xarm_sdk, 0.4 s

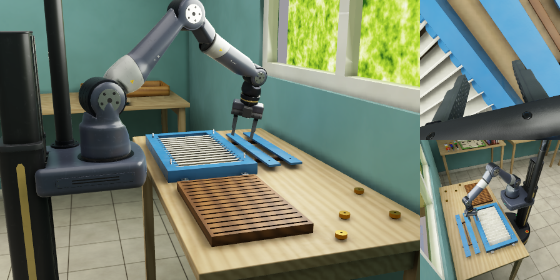R 563 193 70, -12 18 -98, 92 -35 -18, 58. Base. Camera 5 -1312 448, 27 93 -24, 96 -28 0
arm.set_servo_cartesian([563.2, 192.9, 69.5, -169.6, -7.3, 67.7])
arm.set_gripper_position(447)
base.move(0.0, 0.0, 0.0)

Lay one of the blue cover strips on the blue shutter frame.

arm.set_servo_cartesian([611.8, 248.7, 60.8, -179.3, -1.3, 87.3])
base.move(0.0, -0.1, 0.0)
